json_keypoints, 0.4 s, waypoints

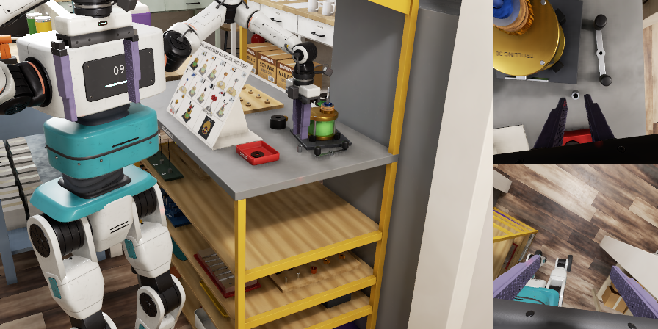R 385 -215 390, 0 0 -100, 0 -100 0, 128. L 265 580 66, 0 0 -100, 93 -36 0, 32. Base. Camera 1231 -768 727, -60 68 -43, 75 67 1
{"right": {"points": [384.6, -214.7, 510.4, 384.7, -140.6, 390.5, 384.6, -288.6, 390.4]}, "left": {"points": [265.2, 579.9, 186.3, 289.4, 570.7, 66.3, 241.0, 589.3, 66.3]}, "base": [0.0, 0.0, 0.000]}

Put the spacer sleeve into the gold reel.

{"right": {"points": [384.7, -214.6, 510.4, 384.7, -140.6, 390.4, 384.7, -288.6, 390.4]}, "left": {"points": [265.0, 580.6, 135.5, 289.2, 571.4, 15.5, 240.9, 590.0, 15.5]}}
